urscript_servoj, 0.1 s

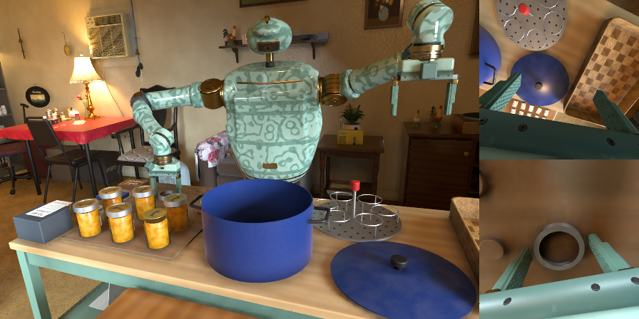R joints 67 86 -87 130 91 -82 -112, 325 -377 809, 1 -1 -100, 5 -100 1, 86. L joints 135 55 -109 73 156 -135 66, 522 434 1143, 0 0 -100, 0 100 0, 110. Torso joints 278. Base. Camera 1428 199 1282, -93 -24 -28, -23 97 -5
servoj([1.1644, 1.5061, -1.5117, 2.2608, 1.5909, -1.4283, -1.9557]) # right
rq_move(55) # right
servoj([2.3636, 0.9675, -1.9029, 1.2687, 2.7195, -2.3531, 1.1587]) # left
rq_move(0) # left
set_torso([0.278])
set_base([0.000, 0.000, 0.0000])

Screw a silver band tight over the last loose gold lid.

servoj([1.1526, 1.5001, -1.5181, 2.2543, 1.5697, -1.4118, -1.9568]) # right
